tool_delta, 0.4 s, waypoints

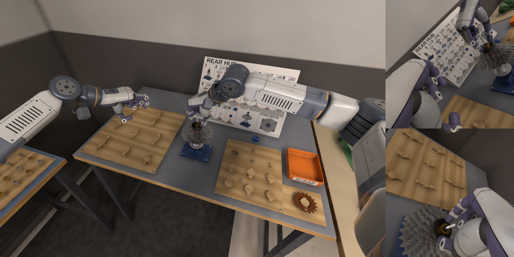R 18 429 492, -1 100 2, -80 -2 60, 13, tips 15 27 124, 15 67 126, 6 43 73, -10 40 66, -21 39 59. L -191 396 496, 35 91 21, -78 40 -48, 29, tips 17 -17 107, 16 -77 108, 6 -43 74, -10 -40 66, -21 -39 60. Base. Head -17 43. Camera 593, 0 69 73, 100 0 0

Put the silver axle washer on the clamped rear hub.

R495489434500500497499t500499500i499500500m500500500r500500500l500500499 L605508506485494473489t500493500i501510500m499500500l499500500 B500500500 E501500
